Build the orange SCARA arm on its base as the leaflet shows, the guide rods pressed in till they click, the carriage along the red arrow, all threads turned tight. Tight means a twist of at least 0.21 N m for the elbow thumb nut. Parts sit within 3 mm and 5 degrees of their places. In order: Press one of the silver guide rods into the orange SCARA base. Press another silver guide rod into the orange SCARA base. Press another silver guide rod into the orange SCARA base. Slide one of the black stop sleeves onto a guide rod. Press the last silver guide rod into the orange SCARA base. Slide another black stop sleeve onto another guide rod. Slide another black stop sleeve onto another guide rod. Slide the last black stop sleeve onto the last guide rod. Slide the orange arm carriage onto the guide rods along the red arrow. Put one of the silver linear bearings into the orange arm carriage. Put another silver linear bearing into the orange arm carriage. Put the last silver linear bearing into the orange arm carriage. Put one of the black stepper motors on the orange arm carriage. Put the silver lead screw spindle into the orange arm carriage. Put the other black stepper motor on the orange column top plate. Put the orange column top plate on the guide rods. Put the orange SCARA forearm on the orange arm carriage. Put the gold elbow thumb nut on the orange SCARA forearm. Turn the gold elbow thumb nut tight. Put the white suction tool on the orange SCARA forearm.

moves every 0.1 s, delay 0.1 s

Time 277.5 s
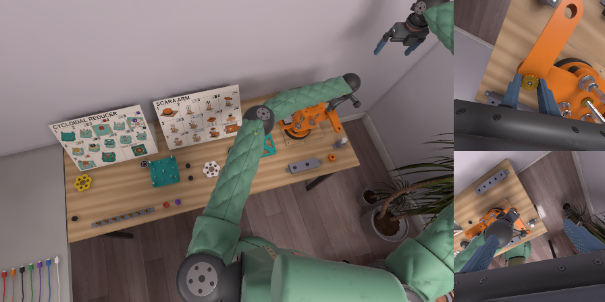C570 R660708431500600500600500497110e692648306 L632795418500600500406500466027e524710354

L497498498501554500500
L497498498501555499500
L497498498500555500500
L496498498500553500500
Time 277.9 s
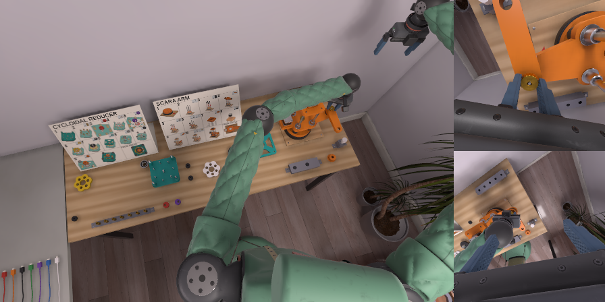C570 R660708431500600500600500497110e692648306 L632795418501600500410501543027e524710354

L496498498500554500500
L496498499500554501500
L496498499500554501500
L496498498500554500500
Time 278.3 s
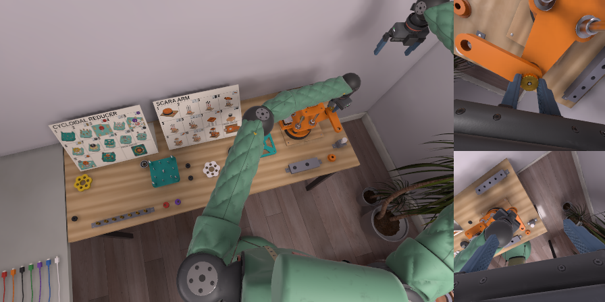C570 R660708431500600500600500497110e692648306 L632795418501600499466501594027e524711354

L496498499501554500500
L496498499501553500500
L496498499501554501500
L496498499501554501500
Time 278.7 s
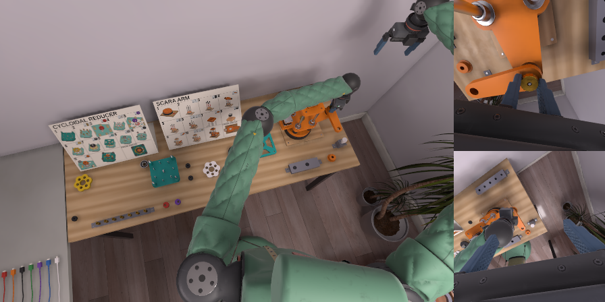C570 R659708431500600500600500497110e692648306 L632795418501600500544500590027e523711354

L496498499500553501500
L496498499500554500500
L497498499501554500500
L497498500501554500500
